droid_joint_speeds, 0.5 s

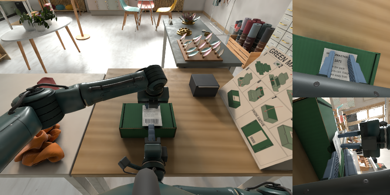R joints 26 21 -86 113 -58 -87 -4, 411 -18 89, 100 1 -8, 8 0 100, 14. L joints 72 8 -82 79 52 -85 71, 537 -24 84, 35 0 -94, 1 -100 0, 30. Torso joints 415. Base. Head 0 43. Camera 111 0 528, 73 0 -68, 0 -100 0

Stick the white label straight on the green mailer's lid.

[0.01, 0.68, 0.24, 0.72, 0.63, 0.02, -0.15, 0.77, 0.01, 0.09, -0.02, 0.39, 0.01, -0.17, 0.25, 0.73, 0.002, 0.000, 0.000, 0.000, 0.00, 0.00]
